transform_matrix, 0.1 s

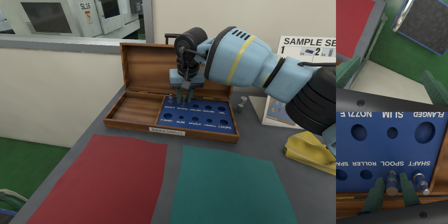R 681 -107 60, 16 -1 -99, 2 100 0, 29. L 461 381 249, 0 0 -100, 0 100 0, 110. Base. Head -5 40. Camera 242 -7 372, 76 -7 -64, -9 -100 0
right matrix: -0.987 0.020 0.162 0.681 0.020 1.000 -0.007 -0.107 -0.162 -0.004 -0.987 0.060; gripper: 0.029
left matrix: -1.000 0.000 0.000 0.461 0.000 1.000 0.000 0.381 0.000 0.000 -1.000 0.249; gripper: 0.110
base: 0.000 0.000 0.000
head: -0.087 0.698

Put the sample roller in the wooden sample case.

right matrix: -0.987 0.020 0.162 0.681 0.020 1.000 -0.006 -0.107 -0.162 -0.003 -0.987 0.061
head: -0.084 0.697
